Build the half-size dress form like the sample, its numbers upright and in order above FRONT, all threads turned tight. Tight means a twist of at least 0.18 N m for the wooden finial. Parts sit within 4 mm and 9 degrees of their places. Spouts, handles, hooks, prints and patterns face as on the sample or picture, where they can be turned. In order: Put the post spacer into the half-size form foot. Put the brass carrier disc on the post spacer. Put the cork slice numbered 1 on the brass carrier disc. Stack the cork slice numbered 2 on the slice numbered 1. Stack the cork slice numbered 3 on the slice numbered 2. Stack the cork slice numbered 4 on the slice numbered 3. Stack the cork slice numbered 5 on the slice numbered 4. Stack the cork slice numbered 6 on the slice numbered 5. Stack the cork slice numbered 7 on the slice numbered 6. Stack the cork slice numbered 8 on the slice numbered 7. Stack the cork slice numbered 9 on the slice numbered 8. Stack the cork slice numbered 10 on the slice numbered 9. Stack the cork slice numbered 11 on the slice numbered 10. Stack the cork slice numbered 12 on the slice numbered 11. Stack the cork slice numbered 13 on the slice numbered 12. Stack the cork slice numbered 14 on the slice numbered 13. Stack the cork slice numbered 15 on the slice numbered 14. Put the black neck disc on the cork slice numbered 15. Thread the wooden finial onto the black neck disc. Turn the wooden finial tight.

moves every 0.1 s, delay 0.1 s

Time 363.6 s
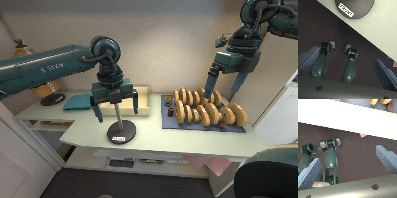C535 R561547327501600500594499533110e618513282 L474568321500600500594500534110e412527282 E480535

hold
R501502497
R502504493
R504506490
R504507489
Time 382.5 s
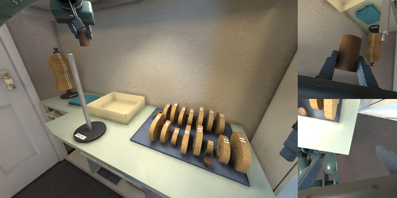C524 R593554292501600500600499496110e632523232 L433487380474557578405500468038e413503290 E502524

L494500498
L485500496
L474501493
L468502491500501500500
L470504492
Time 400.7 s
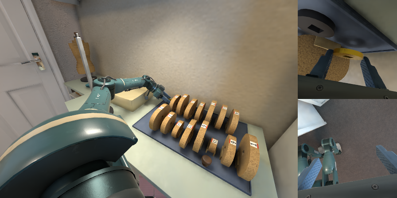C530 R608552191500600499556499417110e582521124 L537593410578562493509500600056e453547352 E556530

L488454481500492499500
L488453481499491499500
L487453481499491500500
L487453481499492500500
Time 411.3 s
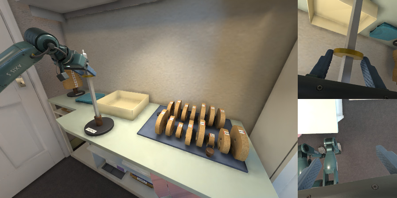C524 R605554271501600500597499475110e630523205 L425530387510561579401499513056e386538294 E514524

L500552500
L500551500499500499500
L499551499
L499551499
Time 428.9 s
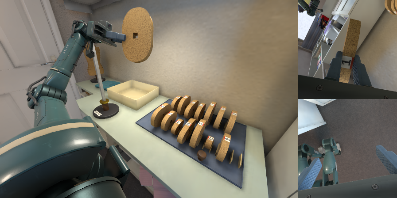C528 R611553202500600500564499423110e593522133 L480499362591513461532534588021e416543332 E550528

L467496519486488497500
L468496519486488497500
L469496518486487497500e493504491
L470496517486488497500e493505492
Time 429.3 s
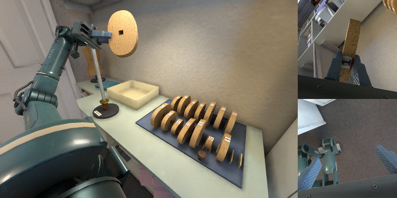C528 R611553202500600500564499423110e593522133 L465497370597502478518552584021e410545326 E550528

L470497517486488497500e493503492
L471497518486488496500e494503492
L472497518486488496500
L473497517485488497500
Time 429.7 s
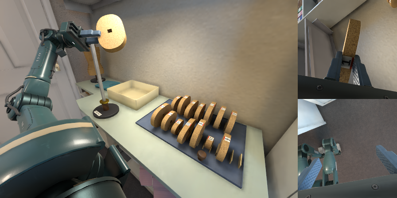C528 R611553202501600500564499423110e593522133 L452496377600494496507568573021e408547323 E550528

L475498516485488497500
L476498515485488496500
L477498515486489496500
L478497514486489496500
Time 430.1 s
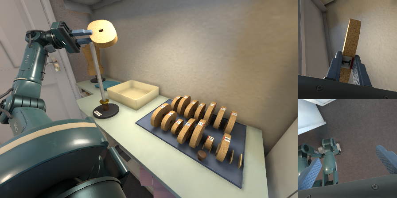C528 R611553202501600500564499423110e593522133 L441495384598490516499583556021e405547320 E550528

L479497513485489496500
L481498512485489496500
L482498512485489496500
L483497511485489497500
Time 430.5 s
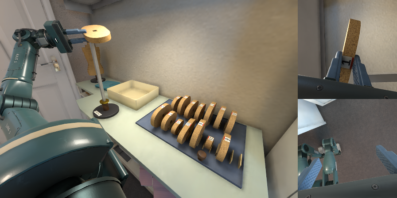C528 R611553202501600500564499423110e593522133 L431494391592491537496595532021e402545315 E550528

L484497510485490496500
L486498509485490496500
L487498508485490496500
L490498506487492497500
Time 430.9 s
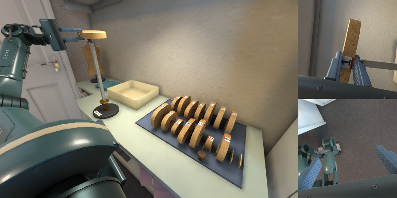C528 R611553202501600500564499423110e593522133 L424493395585497552498600509021e400541311 E550528

L494498503492495498500
L497499502496497499500
hold
hold
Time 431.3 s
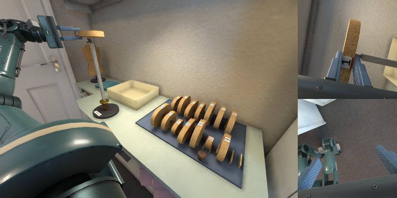C528 R611553202501600500564499423110e593522133 L423493396582500557500600500021e399539309 E550528

L500500500
hold
L501502499
L503506498
L504510498500501500500
L502513499e499512499
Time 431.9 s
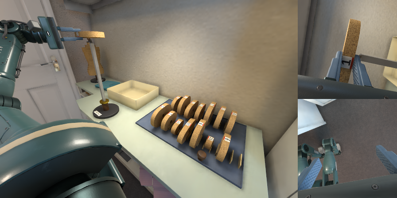C528 R611553202501600500564499423110e593522133 L423495395582500557500600500021e398541308 E550528

L500514500
L500515500
L500520500
L500530500
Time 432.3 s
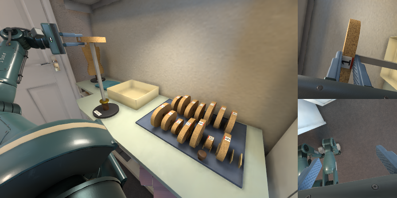C528 R611553202501600500564499423110e592521133 L424501395583500556500600501021e397546306 E550528

L500539500
L500547500
L500552500
L500554500
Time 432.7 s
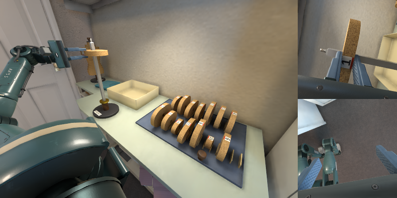C528 R611553202501600500564499423110e592521133 L424516395583499556500600500021e396553302 E550528

L500554500e502527488
L500554500e504527490
L500553500e505525491
L500553500e505523492
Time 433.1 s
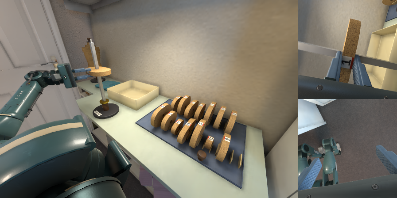C528 R611553202501600500564499423110e593522133 L424541395583499556501600501021e396566296 E550528

L499553500e506522494
L499553500e508522495
L500550500e508519498
L500547500e509518498
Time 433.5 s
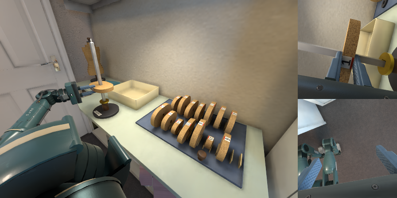C528 R611553202501600500564499423110e593521133 L424567395583499556500600500021e400578293 E550528

L500537500
L500525500
L500513500
L499505500
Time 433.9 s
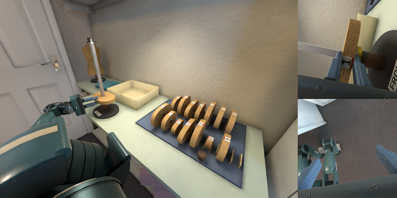C528 R611553202501600500564499423110e593522133 L424580395583499556500600500021e402582294 E550528

hold
L500499500500499500500
hold
L500500500
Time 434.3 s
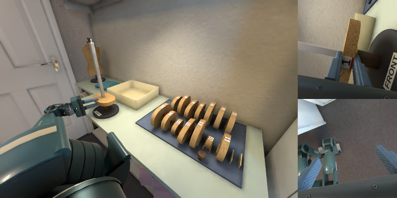C528 R611553202501600500564499423110e593522133 L424582395583500557500600500021e402582293 E550528

L500500500500500500510
L500500500500500500505
hold
hold
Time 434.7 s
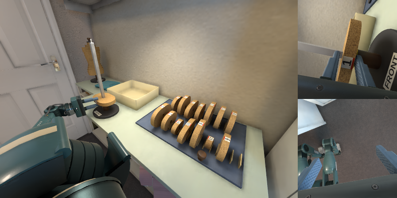C528 R611553202501600500564499423110e593522133 L424582395582500557500600500027e402582293 E550528

L498500499
L494500496
L489501493
L486501491
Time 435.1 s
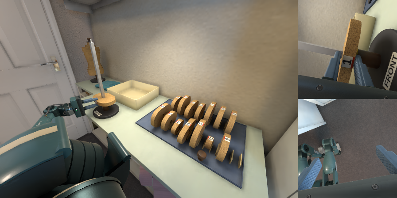C528 R611553202501600500564499423110e593522133 L423582394582500557500600500026e402582293 E550528

L483497487500501501500
L479491482501502502500
L486481479502505505500
L502468479502509509500
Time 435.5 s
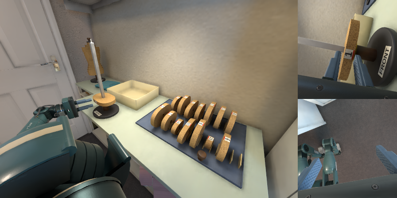C528 R611553202501600500564499423110e593522133 L414579387584502555498600501026e399578289 E550528

L520462481503511511510e490481494
L534465484504511512500e493485496
L541471487504511512500
L546475489504511512500
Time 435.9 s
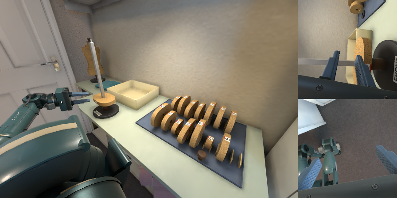C528 R611553202501600499564499423110e593521133 L422566380589513543483598506036e396572287 E550528

L548480490504510511500
L550483491505509511500
L550485492504508511500e499489510
L550487493504507510500
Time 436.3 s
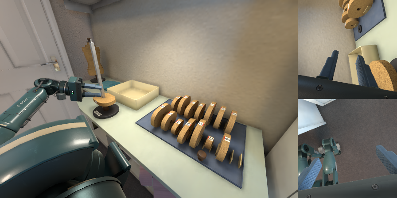C528 R611553202501600499564499423110e593522133 L443556376591527531467593516036e394565288 E550528

L550489494504507510500
L550491494504507510500
L551493494504507509500
L552494495504506509500e506485526
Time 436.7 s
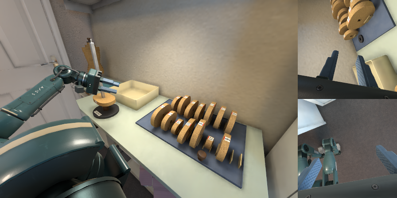C528 R611553202501600499564499423110e593522133 L465551373589540523455585526036e394558295 E550528

L552495496504506510500e510484532
L551496496504506510500e514484535
L552497496504505510500e517484536
L551498497504505509500e522485539
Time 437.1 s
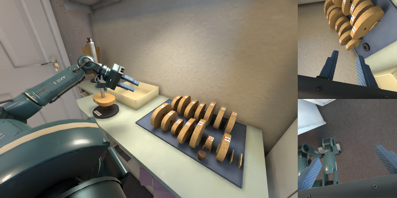C528 R611553202501600500564499423110e593522133 L491549371583554517444575537036e401549313 E550528

L552499497503505509500
L551500498503504510500
L551500498504504510500
L552500499504504510500
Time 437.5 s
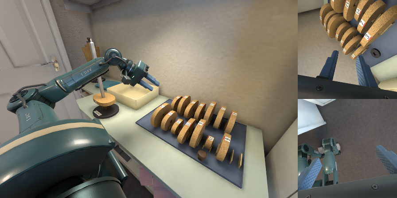C528 R611553202501600499564499423110e593521133 L511548370576563515438565543036e411545327 E550528

L551501500504504510500
L551502500504504510500
L552503501504504510500e556490527
L552504501504503510500
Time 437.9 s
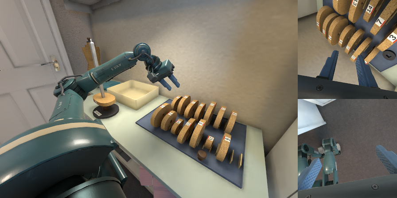C528 R611553202501600499564499423110e593521133 L533549370566574514431552551036e433542344 E550528

L551504502504503511500
L551505503504503511500
L551506505504503511500
L550508506504503512500
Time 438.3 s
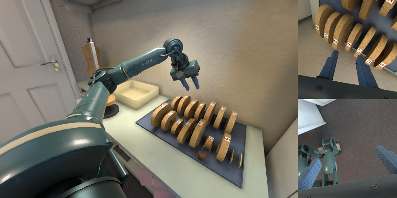C528 R611553202501600499564499423110e593521133 L559551372552584515426536557036e467535351 E550528

L549511507504503513500
L547514509504503514500
L541519511504502515500
L532525511503502516500
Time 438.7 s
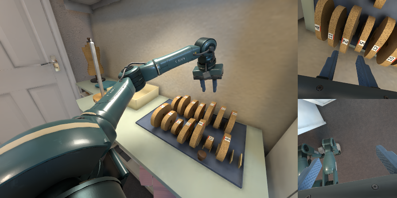C528 R611553202501600499564499423110e593521133 L578556375537591517424519562036e489531348 E550528

L519526508503502514500
L507522505502501509500
L501514503501500505500
hold
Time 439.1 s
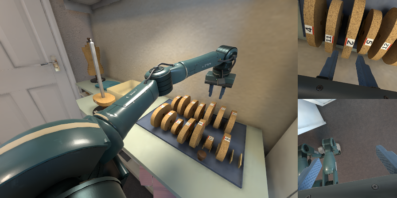C528 R611553202501600499564499423110e592521133 L587567378517597520423501564036e511531337 E550528

L500501500
hold
hold
hold
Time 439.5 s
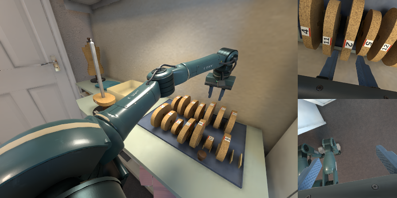C528 R611553202501600500564499423110e593521133 L587567378516597520423500564036e511531337 E550528

L499507500
L499515499
L499522498
L499525498
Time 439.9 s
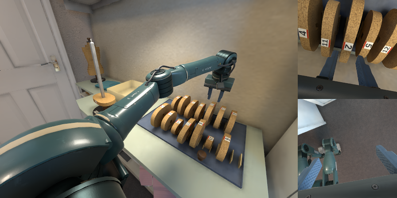C528 R611553202501600500564499423110e593521133 L587572378517597520423500564036e509534339 E550528

L499523499
L500517500
L500509500
hold
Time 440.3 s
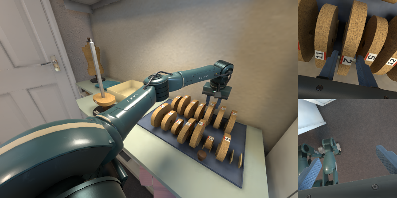C528 R611553202501600500564499423110e593521133 L586580377517597520423500564036e508538341 E550528

hold
hold
L501499500500501500480
hold
hold
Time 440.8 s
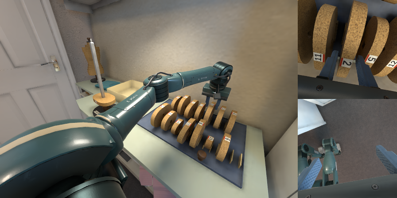C528 R611553202501600500564499423110e593521133 L586581377517597520423500564034e508538341 E550528

hold
hold
hold
L500496500
L500489500
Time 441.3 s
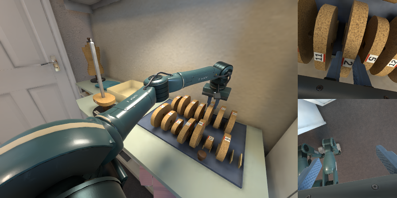C528 R611553202501600500564499423110e593521133 L587580377517597520424500564021e508538341 E550528

L499477500
L497464499501500500500
L491454499503502501500
L482452499505505502500
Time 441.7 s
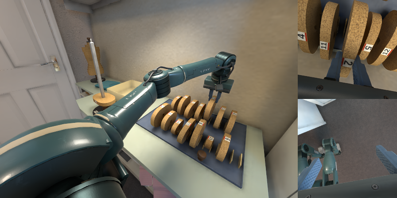C528 R611553202500600500564499423110e592521133 L585566377516596522424498565021e508531340 E550528

L474454501508507502500
L467457503510508502500
L463460504511510502500
L461463505512511502500
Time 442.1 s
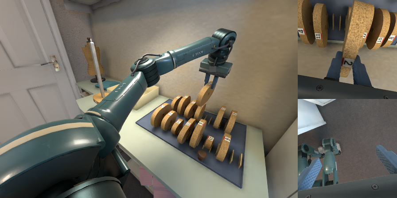C528 R611553202500600500564499423110e593521133 L573548378517593532432488572021e498524343 E550528

L459465506513511502500
L459466507513511502500
L458467509514512502500
L457468510514512502500
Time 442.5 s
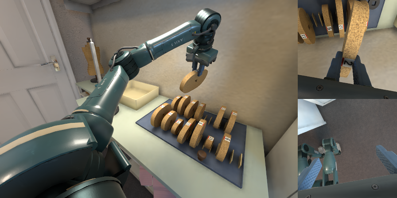C528 R611553202500600500564499423110e592521133 L553531381522584549447468579021e475519347 E550528

L458469510514512501500
L459470510514512501500
L458471511514511501500e458504497
L457472511515511501500e458506495
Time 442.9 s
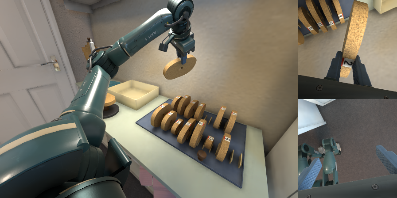C528 R611553202500600500564499423110e593522133 L534518386531573561462450578021e456521347 E550528

L457472511515512500500
L457473510514511500500
L456474510514511500500
L455476510515511501500
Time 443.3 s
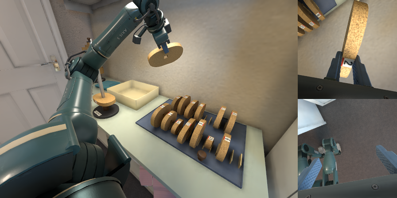C528 R611553202500600500564499423110e593522133 L517508390541560569474435572021e443525345 E550528

L453477510515511500500
L452478509515511500500
L452479508515511500500
L452482508515510500500
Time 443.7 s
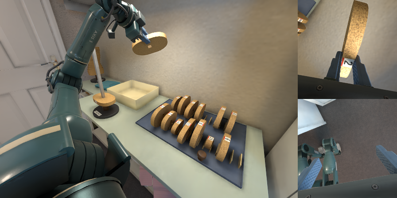C528 R611553202500600500564499423110e593522133 L496498394553544573486420559021e428533340 E550528

L451484507515510500500
L450485506515510500500
L449487505515510500500
L448490503515509500500
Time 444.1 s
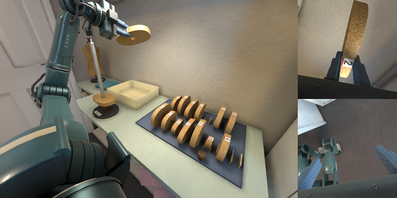C528 R611553202500600500564499423110e593522133 L474491396564528572494409541021e419542334 E550528

L448493502514509500500
L448495501514509500500e496511495
L447497500514508500500
L448500499513508500500
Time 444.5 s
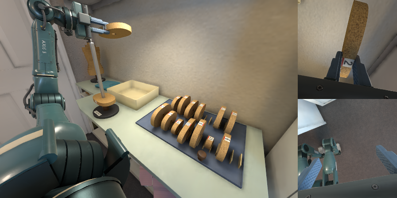C528 R611553202500600500564499423110e593522133 L451488397574513566498402522021e414549330 E550528

L449503498512507501500
L451504497511507500500
L460505497509505500500
L473504497506503500500
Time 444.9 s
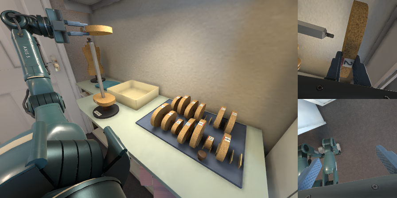C528 R611553202501600500564499423110e593522133 L429490396581502558499400505021e414549330 E550528

L486503498503502501500
hold
hold
hold
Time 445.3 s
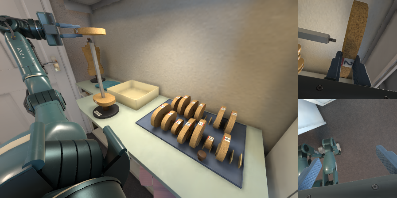C528 R611553202501600500564499423110e593522133 L424491395583500556500400501021e415547331 E550528

L499503503
L498508504500499500500
L498512503
L499514501
L500515500
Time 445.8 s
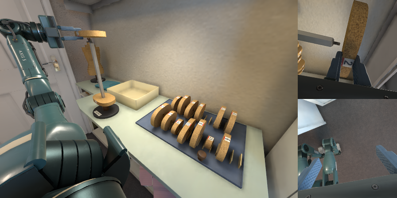C528 R611553202501600500564499423110e593522133 L423495396582500557500400501021e413551329 E550528

L500515500e498515495
L500516500
L500519500
L500531501
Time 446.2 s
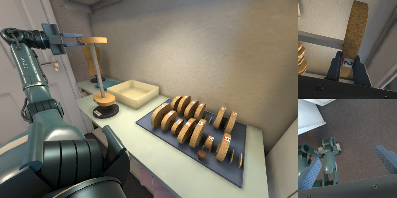C528 R611553202501600500564499423110e592521133 L423500396582499557499400500021e412556327 E550528

L500540501
L500549501
L500553501
L499553501
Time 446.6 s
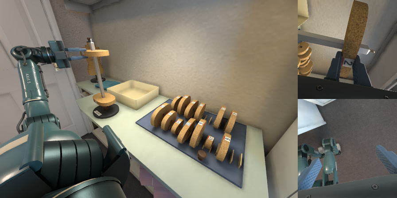C528 R611553202501600500564499423110e593521133 L423517396582500557500400500021e409568320 E550528

L499554502
L499554502
L499553502e509527485
L499554502500499500500e511526487
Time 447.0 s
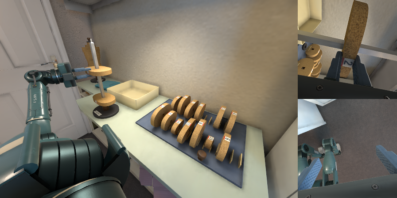C528 R611553202501600500564499423110e593521133 L423540396583500556500400500021e410581311 E550528

L500554502e506521484
L499551502e502515483
L499545502
L499532502
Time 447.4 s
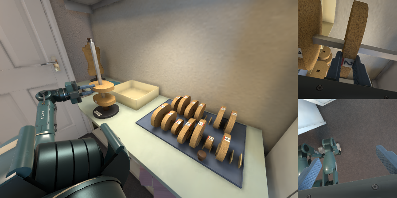C528 R611553202500600500564499423110e593522133 L423565396583500556500400500021e413592304 E550528

L499520502
L499509502
hold
hold
